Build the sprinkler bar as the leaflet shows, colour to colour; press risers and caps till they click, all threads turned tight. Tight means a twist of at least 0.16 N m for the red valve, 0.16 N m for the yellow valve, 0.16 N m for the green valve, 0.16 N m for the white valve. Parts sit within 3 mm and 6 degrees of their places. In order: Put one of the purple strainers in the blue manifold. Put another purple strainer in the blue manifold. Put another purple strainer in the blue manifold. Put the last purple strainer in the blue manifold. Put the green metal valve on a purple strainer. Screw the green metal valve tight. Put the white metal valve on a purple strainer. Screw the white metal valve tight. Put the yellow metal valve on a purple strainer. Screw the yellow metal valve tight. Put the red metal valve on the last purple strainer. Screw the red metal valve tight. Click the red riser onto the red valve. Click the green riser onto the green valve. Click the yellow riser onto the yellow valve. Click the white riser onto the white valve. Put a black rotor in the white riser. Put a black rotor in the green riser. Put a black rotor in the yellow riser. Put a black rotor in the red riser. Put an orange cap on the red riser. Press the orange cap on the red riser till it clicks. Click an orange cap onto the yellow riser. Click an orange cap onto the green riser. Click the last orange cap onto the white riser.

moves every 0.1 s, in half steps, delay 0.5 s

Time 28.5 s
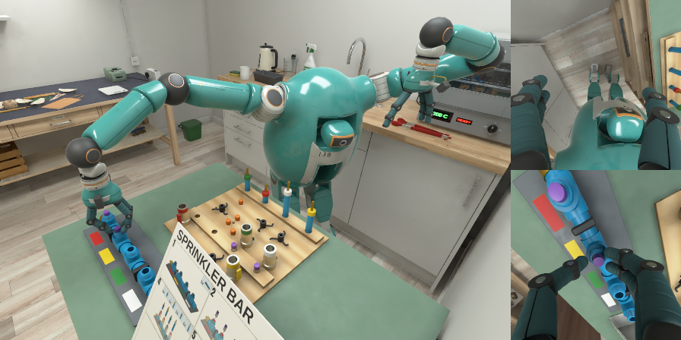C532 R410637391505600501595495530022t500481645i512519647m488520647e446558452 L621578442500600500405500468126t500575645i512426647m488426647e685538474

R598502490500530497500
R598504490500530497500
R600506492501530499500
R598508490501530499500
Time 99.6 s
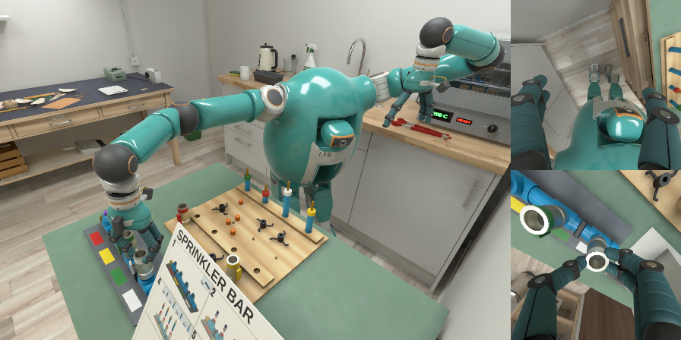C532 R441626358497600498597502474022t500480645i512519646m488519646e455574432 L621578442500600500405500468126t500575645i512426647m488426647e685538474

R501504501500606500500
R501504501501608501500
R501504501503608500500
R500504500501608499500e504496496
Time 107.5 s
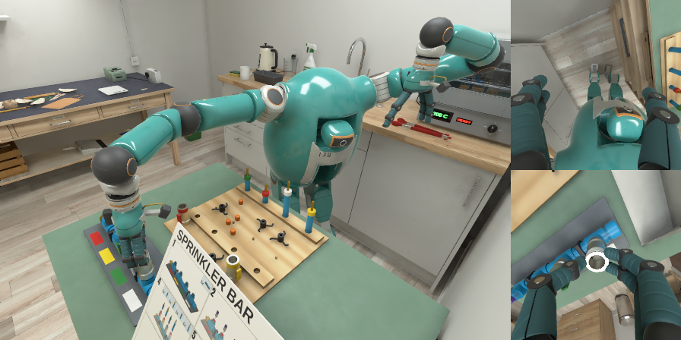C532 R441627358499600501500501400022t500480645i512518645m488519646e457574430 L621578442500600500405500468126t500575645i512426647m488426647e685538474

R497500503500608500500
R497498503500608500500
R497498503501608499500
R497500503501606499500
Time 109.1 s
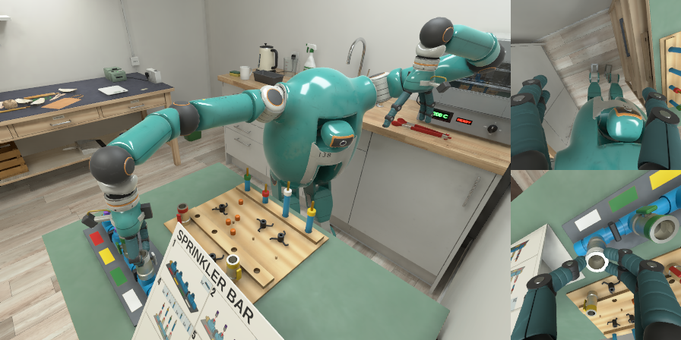C532 R441627357501600499475502597021t500480645i512518645m488519646e456574431 L621578442500600500405500468126t500575645i512426647m488426647e685538474

R500492503500470500500t500498500i500504500m500504500
R501496501500440500500t500497500i500504500m500505500
R500502500500414500500t500496500i500506501m500505501
R500502500501398501500m500504500
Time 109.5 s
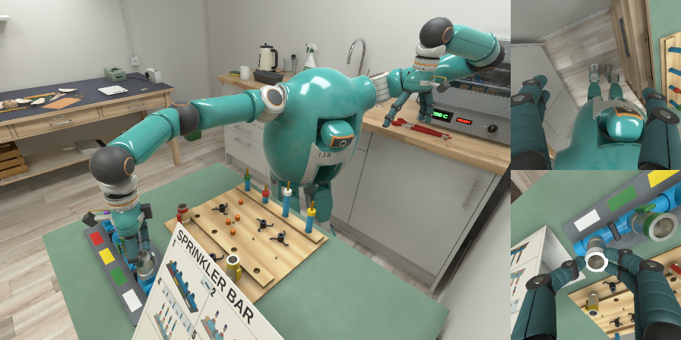C532 R441627357501600499475501597023t500478645i512518645m488519646e455574432 L621578442500600500405500468126t500575645i512426647m488426647e685538474

R500500500500394500500i500504501m500503500
R501500499500392500500m500502500
R500500500499390501500
R500500500500390500500e503494500
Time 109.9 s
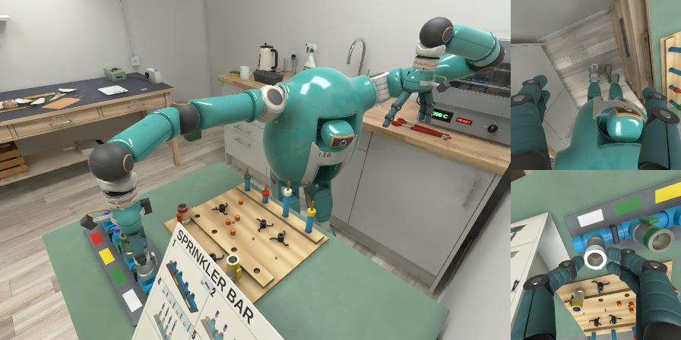C532 R441626358501600499438501578032t500474645i512523646m488524646e456574431 L621578442500600500405500468126t500575645i512426647m488426647e685538474

R499500501500390500500
R500500500500392500500
R500500500500392500500
R500500500500390500500
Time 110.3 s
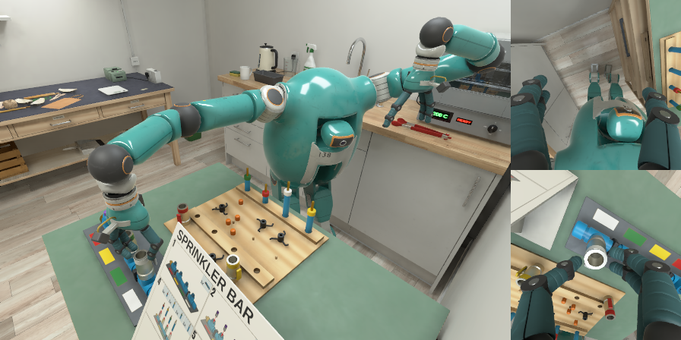C532 R441626358501600500400501508037t500472645i512526647m488526646e457575430 L621578442500600500405500468126t500575645i512426647m488426647e685538474

R500500500500390500500
R500500500500390500500
R500500500500390500500
R500500500500392500500
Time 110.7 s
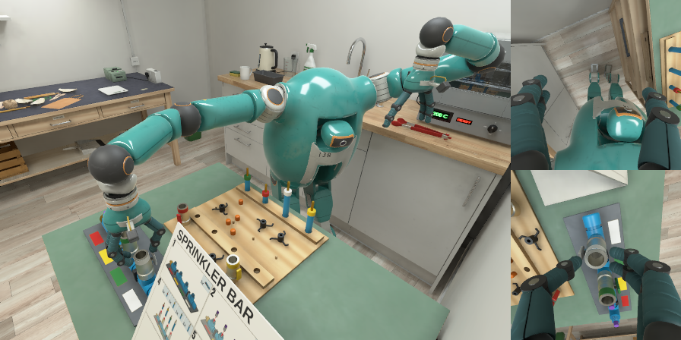C532 R441626358500600501427501432037t500472645i512526647m488527646e457574430 L621578442500600500405500468126t500575645i512426647m488426647e685538474

R500498500499392499500
R500500500500392500500e498492504
R500500500499392501500
R500500500499390501500
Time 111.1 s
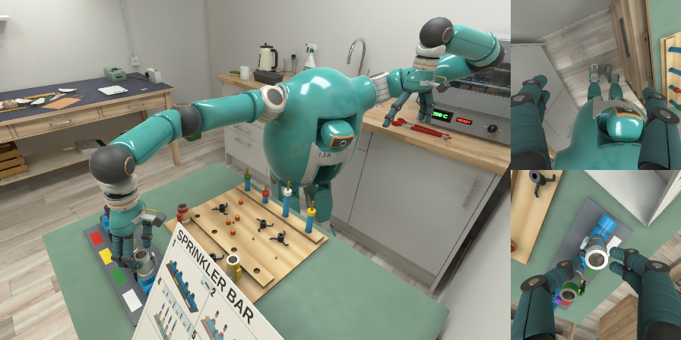C532 R441626358499600502491501400037t500472645i512526647m488527646e457574430 L621578442500600500405500468126t500575645i512426647m488426647e685538474

R500502500500390500500
R500500500500392500500
R500500500500390500500
R500500500500394500500
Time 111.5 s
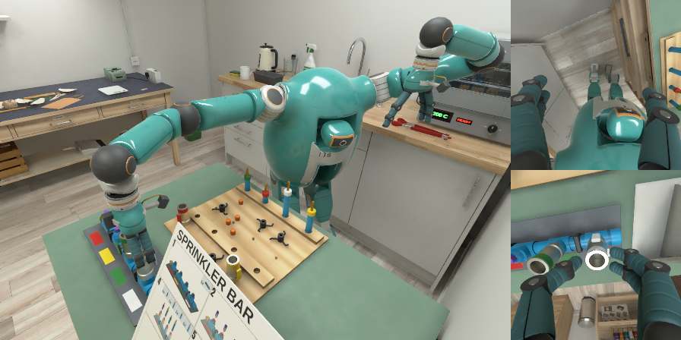C532 R441625358499600500574501433037t500472645i512526647m488527646e456573431 L621578442500600500405500468126t500575645i512426647m488426647e685538474

R500502500500408500500
R500504500500426500500
R500502500500458500500
R500500500500486500500
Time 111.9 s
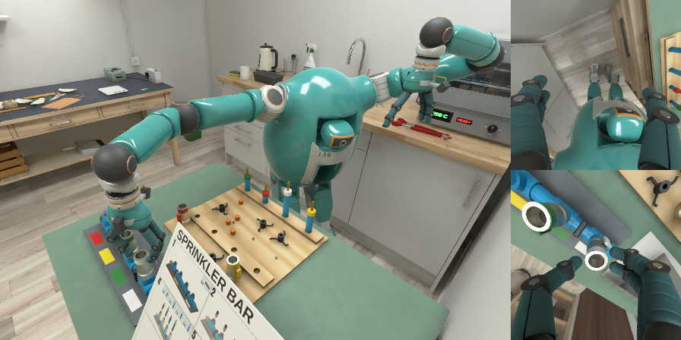C532 R441626358499600499600501499037t500472645i512526647m488527646e455574432 L621578442500600500405500468126t500575645i512426647m488426647e685538474

hold
hold
R500502500t500504500i500496500m500496500
R500504500501500501500i500495500
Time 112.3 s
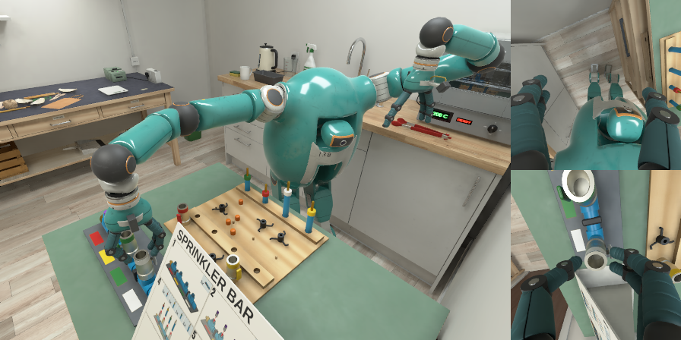C532 R441626358500600499580501560037t500472645i512526647m488527646e455574432 L621578442500600500405500468126t500575645i512426647m488426647e685538474

Rt500504500i500495500m500496500
Rt500504500i500495500m500496500
Rt500504500i500496500m500496500
R500500500500506500500t500501500i500499500m500501500
R500500500500530500500t500505498i500497499m500497499
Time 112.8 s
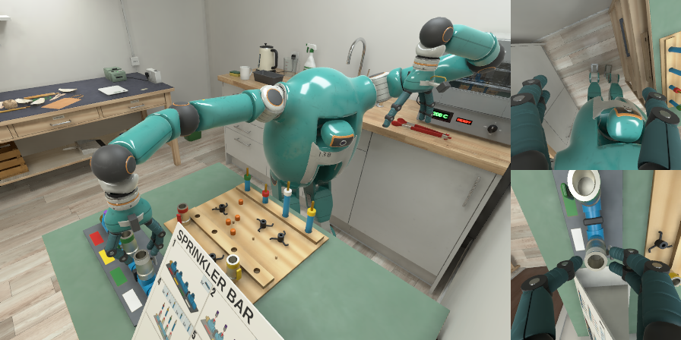C532 R441627358499600499580501561032t500475645i512524647m488524646e456574432 L621578442500600500405500468126t500575645i512426647m488426647e685538474

R500500500500558500500t500513495i500491497m500491497e500492500
R501500501500584500500t500521491i500485494m500485494
R503498500500602500500t500519492m500486495
R500498500500610500500t500520492i500486495m500486496
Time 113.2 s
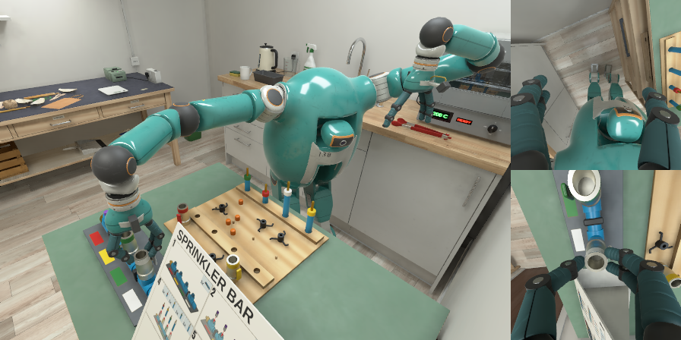C532 R441627358499600499581501559026t500477646i512519647m488521646e456574431 L621578442500600500405500468126t500575645i512426647m488426647e685538474

R500498500500610500500
R500498500500610500500
R500498500500608500500m500486495
R500498500500608500500
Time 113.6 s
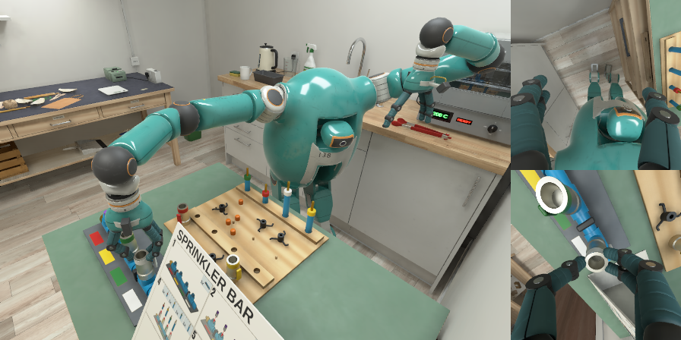C532 R441627358499600500600501504022t500479644i512517646m488519645e456574431 L621578442500600500405500468126t500575645i512426647m488426647e685539474

R499498499500610500500
R499498499500610500500
R499498499500610500500e503494497
R497498500500610500500
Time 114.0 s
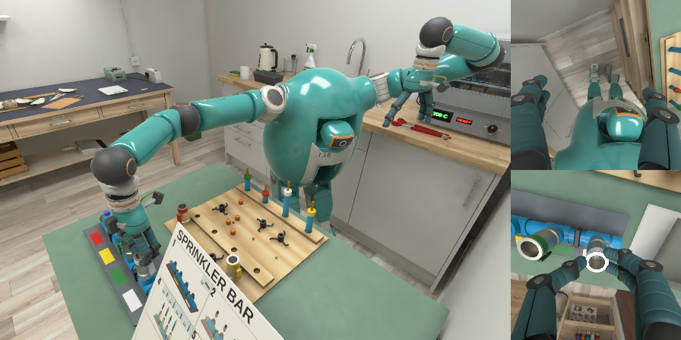C532 R441627358499600501570501429021t500480644i512518646m488519646e456574431 L621578442500600500405500468126t500575645i512426647m488426647e685538474

R497498500500610500500
R497498500500612500500
R497498500500610500500
R497498503501608499500
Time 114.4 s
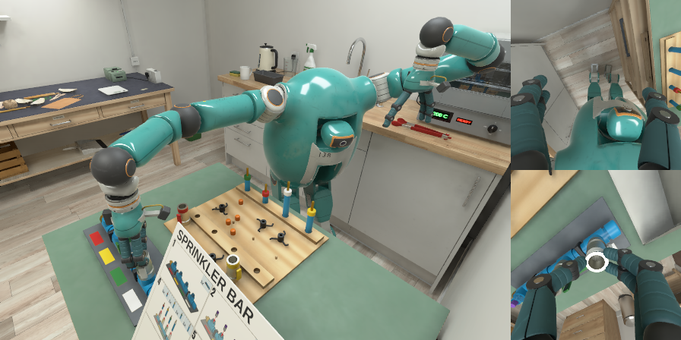C532 R441627358500600501495501400021t500480644i512518646m488519646e457575430 L621578442500600500405500468126t500575645i512426647m488426647e685538474

R497498503501610499500
R497498503501610501500e497492503
R497498503501610501500
R497498503500610500500
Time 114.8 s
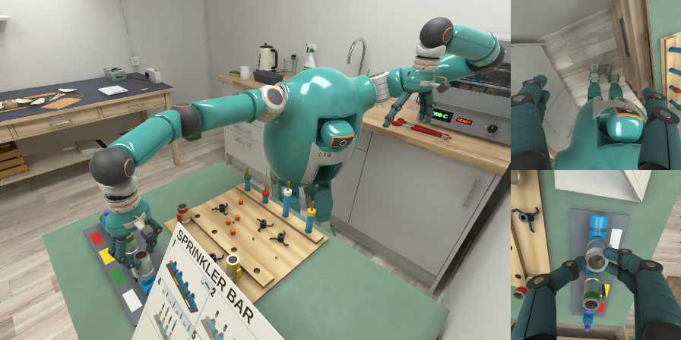C532 R441627357501600501422501437021t500480645i512518646m488519646e457575430 L621578442500600500405500468126t500575645i512426647m488426647e685538474

R498498504500610500500
R498498504501610499500
R498498504501608499500
R498498504500594500500
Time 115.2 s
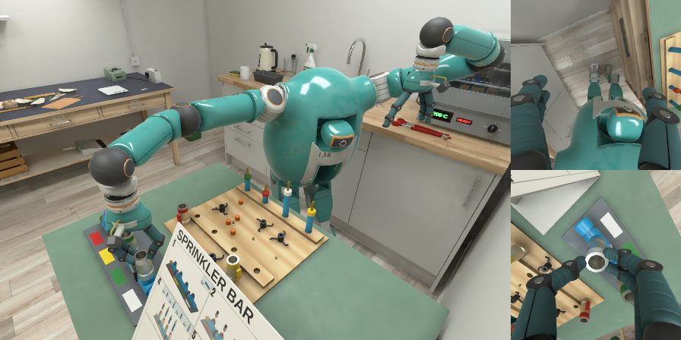C532 R441627357501600500401501515021t500480645i512518646m488519646e456574431 L621578442500600501405500468126t500575645i512426647m488426647e685539474

R500498503500574500500
R500498503500542500500
R501498504500514500500
hold
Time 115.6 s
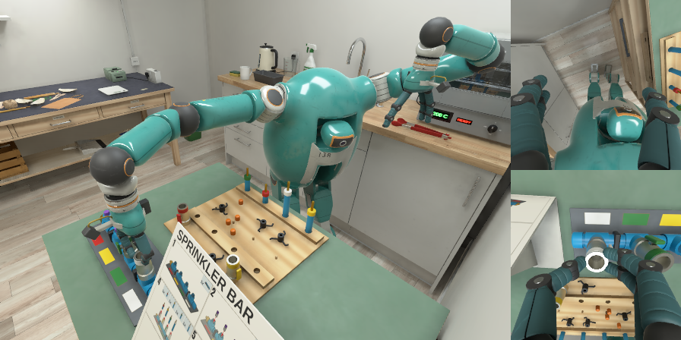C532 R441627357501600499444501583021t500479645i512517646m488519646e456574431 L621578442500600500405500468126t500575645i512426647m488426647e685538474

hold
R500496503t500515494i500489496m500490496
R500494503t500505498i500496499m500496499
R500492503t500499500i500501500m500501500
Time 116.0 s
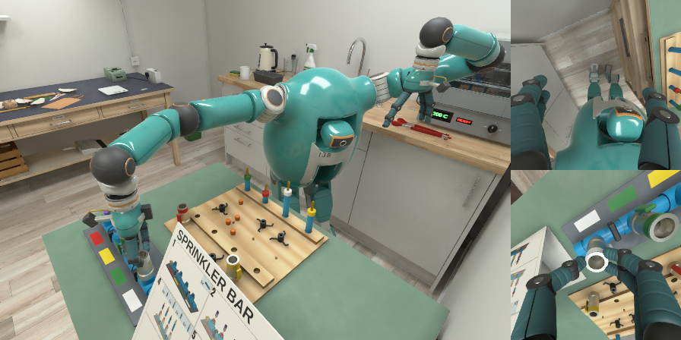C532 R441627357500600498476502597021t500479645i512517646m488519646e455574432 L621578442500600500405500468126t500575645i512426647m488426647e685538474

R500492503500494500500t500498500i500502500m500502500
R501492501500470500500t500498500i500504500m500504500
R501498501500442500500t500497500i500504500m500504500
R500502500500416500500t500496500i500507500m500505500e501496499
R500502500500400500500t500497500m500504500
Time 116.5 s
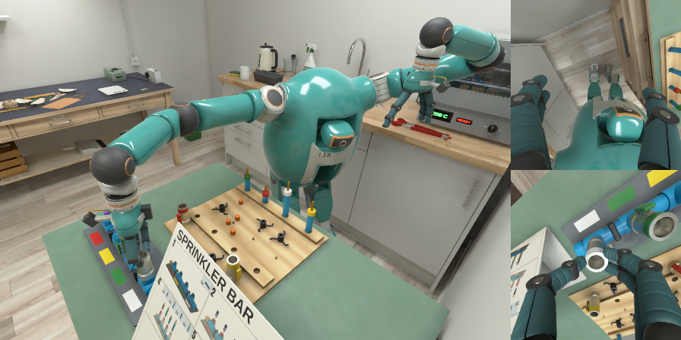C532 R441627357500600499476501597022t500479645i512517646m488519646e455574432 L621578442500600500405500468126t500575645i512426647m488426647e685538474

R500498500500394500500
R500500500500392500500
R500500500500392500500m500501500
R500500500499392501500
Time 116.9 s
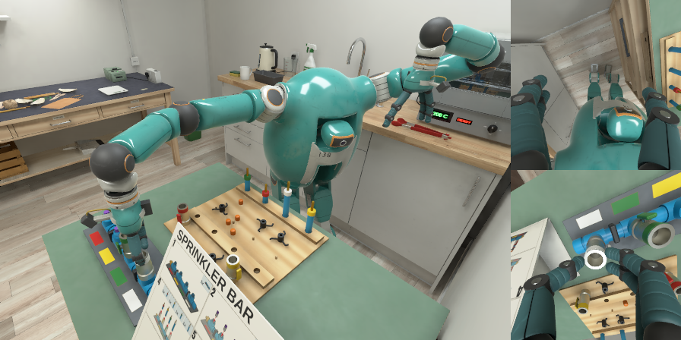C532 R441626358501600499448501585030t500475645i512522646m488523646e456574431 L621578442500600500405500468126t500575645i512426647m488426647e685539474

R501500499499390501500m500501501
R500500500500392500500
R500500500500392500500e503496497
R500500500500392500500
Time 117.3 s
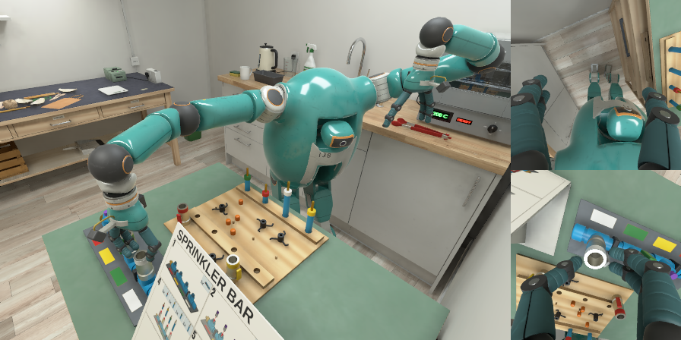C532 R441626358501600500402501521036t500472645i512526646m488526646e456574430 L621578442500600500405500468126t500575645i512426647m488426647e685539474

R500498500500392500500i500501501
R500502500500390500500
R500500500500392500500
R500500500500392500500
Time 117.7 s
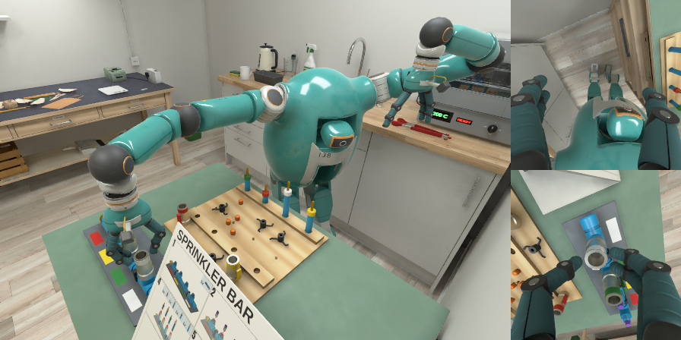C532 R441626358501600501418501443037t500472645i512526646m488527647e457574430 L621578442500600500405500468126t500575645i512426647m488426647e685538474

R500500500500392500500
R500500500500392500500e500492506
R500500500499392501500
R500498500499390501500
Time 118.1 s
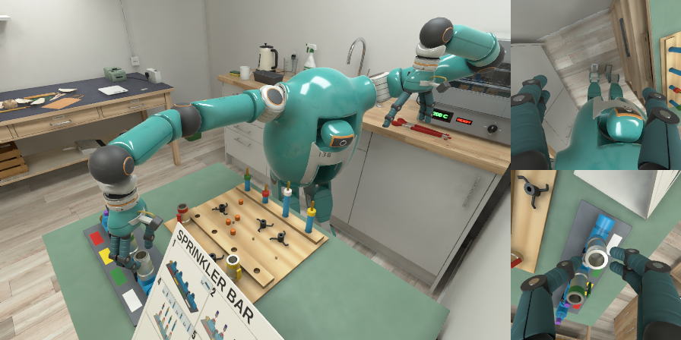C532 R441626358500600501476501403038t500472645i512527647m488527647e457574430 L621578442500600500405500468126t500575645i512426647m488426647e685538474

R500502500500390500500
R500500500500392500500
R500500500500392500500
R500500500500396500500
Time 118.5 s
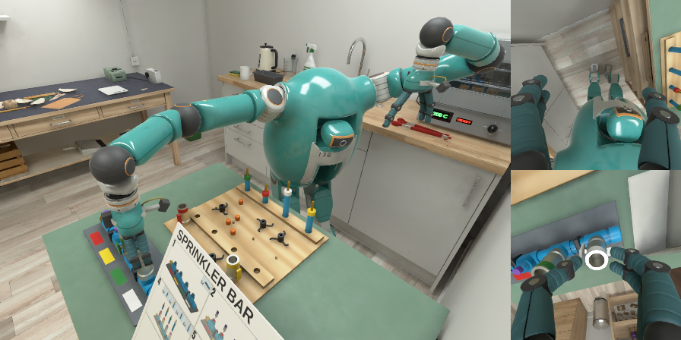C532 R441626358499600501563501422038t500472645i512527647m488527647e456573431 L621578442500600500405500468126t500575645i512426647m488426647e685538474

R500502500500408500500
R500504500500428500500
R500502500500458500500
hold
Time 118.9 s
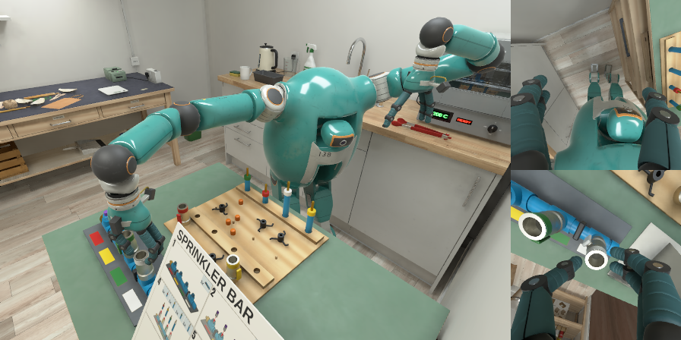C532 R441626358499600500600501494038t500472645i512527647m488527647e456574431 L621578442500600500405500468126t500575645i512426647m488426647e685538474

hold
hold
R500502500
R500504500t500503501i500495500m500495500
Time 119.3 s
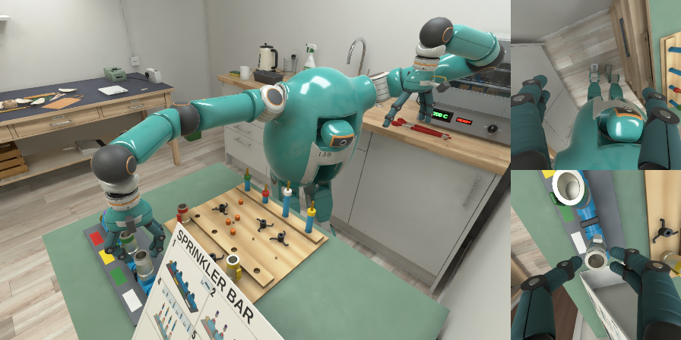C532 R441626358499600499587501550038t500472645i512527647m488527647e456574431 L621578442500600500405500468126t500575645i512426647m488426647e685538474

R501504501t500504501i500494500m500494500
Rt500505500i500494500m500494500
Rt500506500i500494500m500494500
Rt500501500i500494500m500494500
Ri500494500m500494500
